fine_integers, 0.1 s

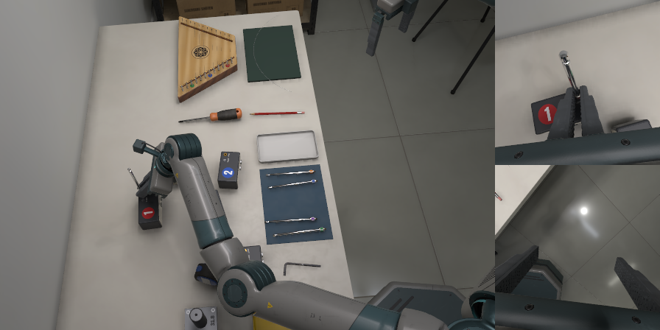R 720 -334 213, 0 0 -100, 0 -100 0, 128. L 857 455 74, 39 42 -82, 75 -66 1, 10. Camera 228 550 1126, 41 -30 -86, -64 -77 -4
72021,-33446,21324,-31413,10,30,12800,85746,45528,7420,-25411,-11437,-8069,963

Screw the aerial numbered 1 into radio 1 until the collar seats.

72058,-33443,21290,-31425,13,18,12800,85583,45661,6932,-28576,-5020,-8946,0
